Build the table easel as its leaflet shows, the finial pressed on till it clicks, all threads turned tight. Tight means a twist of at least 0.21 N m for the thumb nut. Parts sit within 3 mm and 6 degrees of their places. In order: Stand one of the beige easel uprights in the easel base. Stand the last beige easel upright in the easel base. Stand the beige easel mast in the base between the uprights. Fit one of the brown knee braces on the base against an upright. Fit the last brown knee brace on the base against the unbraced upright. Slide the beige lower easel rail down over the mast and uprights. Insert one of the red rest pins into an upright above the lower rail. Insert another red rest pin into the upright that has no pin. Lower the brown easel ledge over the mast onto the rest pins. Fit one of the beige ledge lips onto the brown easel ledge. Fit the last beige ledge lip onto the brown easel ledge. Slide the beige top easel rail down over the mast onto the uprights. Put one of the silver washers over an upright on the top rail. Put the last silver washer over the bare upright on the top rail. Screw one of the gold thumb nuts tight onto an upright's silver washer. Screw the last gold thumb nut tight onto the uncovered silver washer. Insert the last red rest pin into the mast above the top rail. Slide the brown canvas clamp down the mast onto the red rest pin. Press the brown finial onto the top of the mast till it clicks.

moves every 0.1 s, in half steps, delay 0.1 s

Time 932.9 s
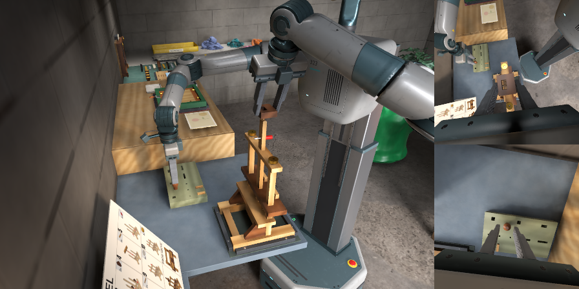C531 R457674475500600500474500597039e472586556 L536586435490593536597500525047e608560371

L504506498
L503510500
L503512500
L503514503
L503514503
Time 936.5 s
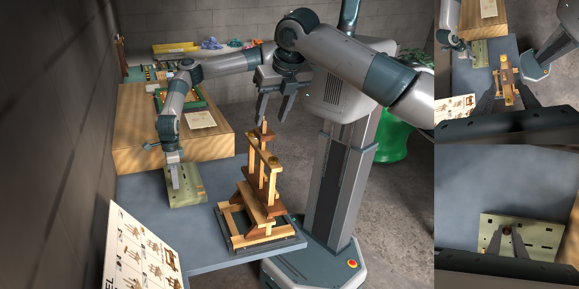C531 R457683475500600500474500597023e473591556 L537589425490594534596500528057e613560369

R501498501 L489502390464478494500e510448507
R501488501 L490512380459478494500e516444507
R501474499 L490514374455480495500e521432509
R505446489499500501500 L492514379455484498500e510450510
R508420477497502500500 L488514389455492501500e503468508
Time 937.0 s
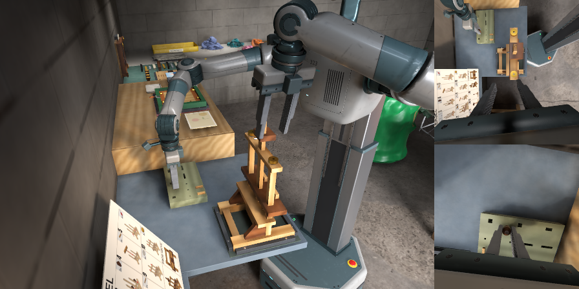C531 R457681475500600500474500597023e473589556 L535590402492599507591505541057e617549371

R515398461496502499500e498448476 L478520413456504505500e494488506
R517384447494502497500 L469524440459516508500
R523378441494502497500 L461528474465528511500
R526376441494502497500 L456532505472536512500
R530374443496502496500 L454534531479542513500
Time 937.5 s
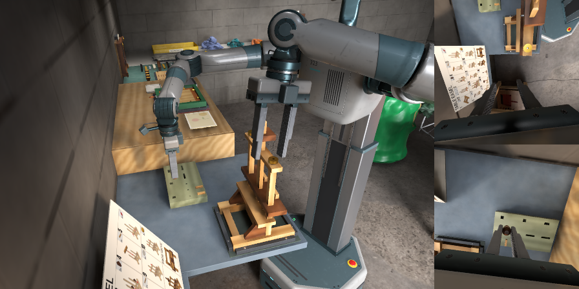C531 R460659466501600497475503597023e473578551 L529595387486597480593519530057e616548371

R533372446496502496500 L456536549483544512500
R536372448 L462538560487546510500
R540372452496502499500 L469538562490546507500
R543372455 L488536541492538500500
R547372459497500497500e519432457 L511528508493528490500
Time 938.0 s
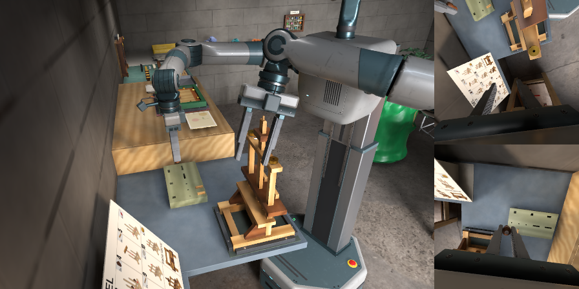C531 R467633454503600494477507597023e475565543 L520603397472593476596528497057e612553371

R551372461 L537512461493512482500
R556374465 L558494422494498475500
R562376468 L570472404498494470500
R566376472 L576456401505496469500
R572380474 L575446416511506471500
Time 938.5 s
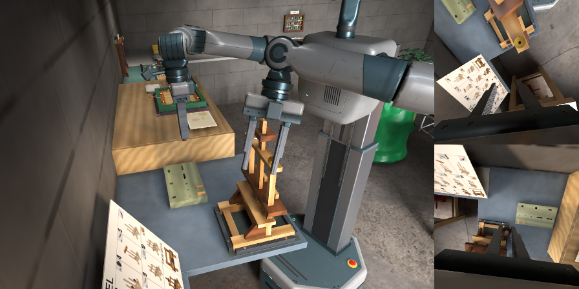C531 R478606446504600493477508597023e480550535 L529603385485595474599512490057e617552370

R580386477 L568444435516518474500e538468498
R589394480503498500500 L558448456521528478500e534462502
R597404479 L548452473524534484500e528468502
R608420479504498501500 L539460485524536490500e521478501
R617440479504498501500 L532464492522536494500e520478502
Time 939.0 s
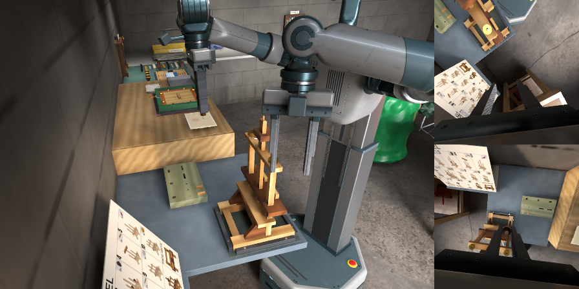C531 R496584441504600494476507597023e488537527 L542593373498599489597499475057e626545369

R627466477506498503500 L523474497518530495500e511482503
R631486479506498503500 L516478501513522498500
R630506483506498503500 L509488503507512498500
R624518486506498503500e541484448
R602526492e534490455
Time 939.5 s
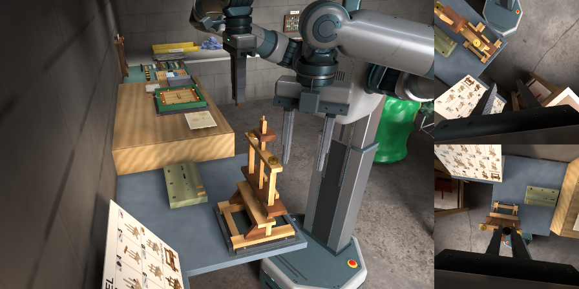C531 R522579436501600498475502597023e497530516 L546589372500600500591500458057e628543369

R578530497503500503500e523500464
R547526500e511508477
R523518502
R507510504
R502504504
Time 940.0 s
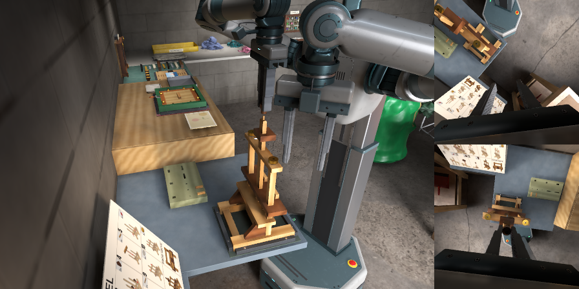C531 R535584435499600500474500597023e500530511 L546589372500600500591500458057e628543370

hold
hold
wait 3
R500500506 L500496506
hold
R500498506
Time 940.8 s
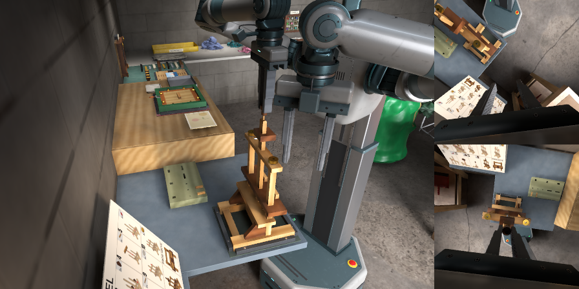C531 R535585435500600500474500597023e500530512 L546588372500600500591500458057e628543370

L500498506
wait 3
R499500504
R497502503
R497506503
R500508503
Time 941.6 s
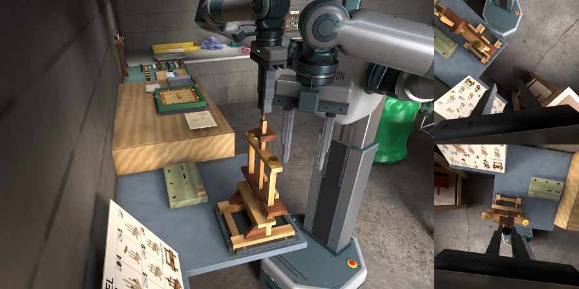C531 R534585435500600500474500597023e499530512 L546589373500600500591500458057e628543370

R500510503
R502512504
R502514504
R502514504
R500510503
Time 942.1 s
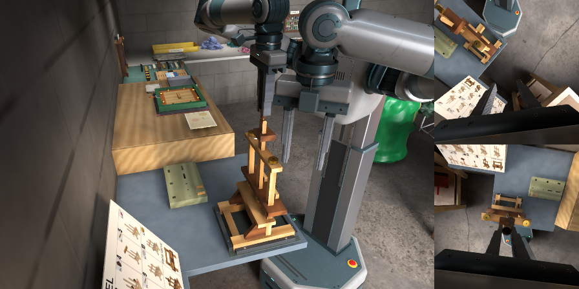C531 R534588435500600500474500597023e499532511 L546589373500600500591500458057e628543370

hold
R502498504
hold
hold
R500498503
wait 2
R499502504
R499508504
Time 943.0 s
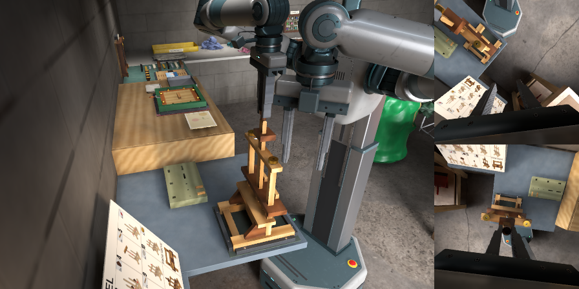C531 R534589435500600500474500597023e499532511 L546589373500600500591500458057e628543370

R499512504
R502516504
hold
hold
hold
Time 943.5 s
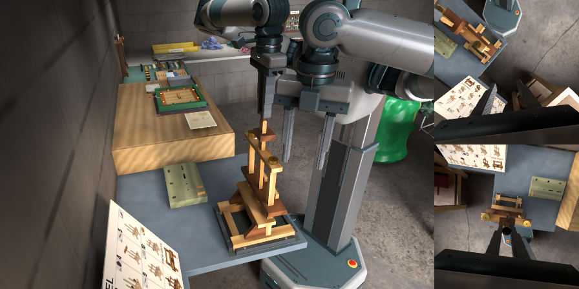C531 R535589435500600500474500597023e498532511 L546588373500600500591500458057e628543370

R497506503501500499511
R499498504
R500488503500500500500
R500468506
R500452514
R498438528
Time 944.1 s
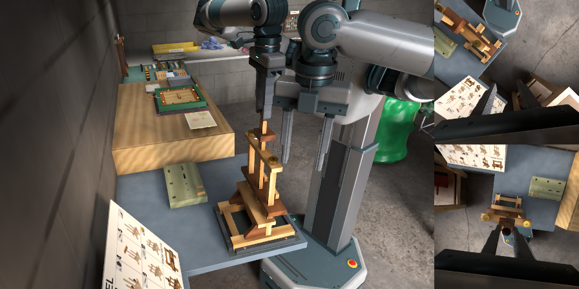C531 R534587435500600500474500597034e499531512 L545589372500600500591500458057e628543370

R490434551
R482438577500500500517
R473450601
R470462618e460484597
R469482625e457494606
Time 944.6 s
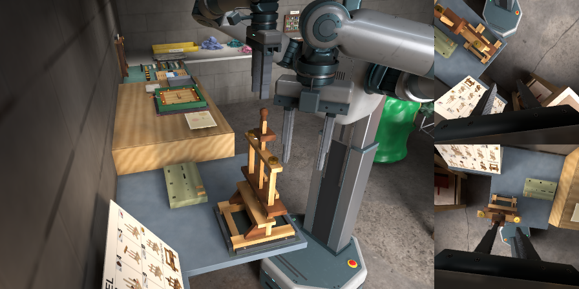C531 R531575448500600500474500597051e494525526 L546589373500600500591500458057e628543370

R470502627e456506607
R472522619e454522603
R474532611e458528596
R479530588
R486524564
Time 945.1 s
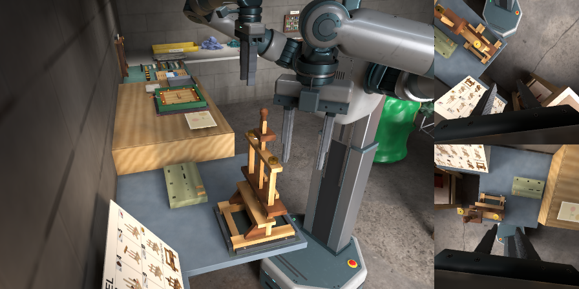C531 R524577472499600499474501597051e485528548 L546588373500600500591500458057e628543370

R492514537
R498506520
R500502508
hold
hold
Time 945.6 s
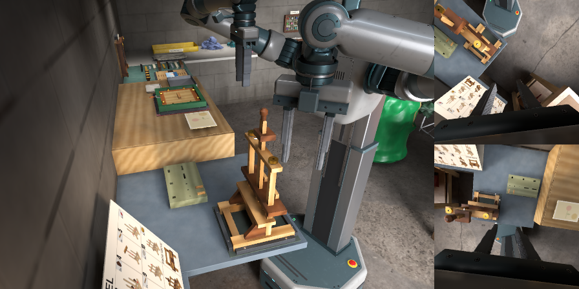C531 R523580478500600500474500597051e484530552 L546589373500600500591500458057e628543370

hold
hold
hold
hold
hold
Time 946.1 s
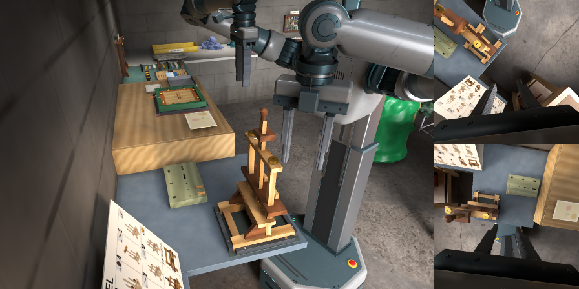C531 R523580478500600500474500597051e484530552 L546588373500600500591500458057e628543370

hold
hold
hold
hold
hold
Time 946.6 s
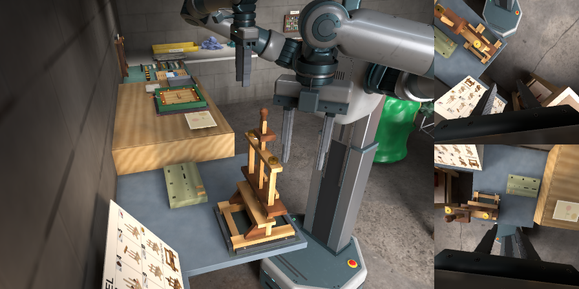C531 R523580478500600500474500597051e484530552 L546589373500600500591500458057e628543370

done
